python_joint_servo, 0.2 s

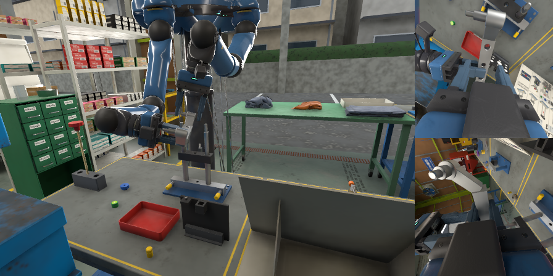R joints 27 25 75 76 -100 8, 606 -247 1031, 33 91 -26, -9 -25 -97, 24. L joints -36 59 53 15 -107 -158, 574 -218 1091, -9 -24 -97, 33 91 -26, 56. Torso joints 714. Base. Camera 1229 -354 1231, -91 27 -31, 30 95 -4
right.servo_j([0.476, 0.444, 1.316, 1.331, -1.739, 0.147])
right.gripper.move(0.024)
left.servo_j([-0.636, 1.026, 0.929, 0.263, -1.868, -2.766])
left.gripper.move(0.056)
torso.move(0.714)
base.move(0.000, 0.000, 0.000)

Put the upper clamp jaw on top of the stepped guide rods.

right.servo_j([0.477, 0.443, 1.318, 1.334, -1.740, 0.150])
right.gripper.move(0.000)
left.servo_j([-0.645, 1.010, 0.886, 0.250, -1.805, -2.777])
left.gripper.move(0.048)
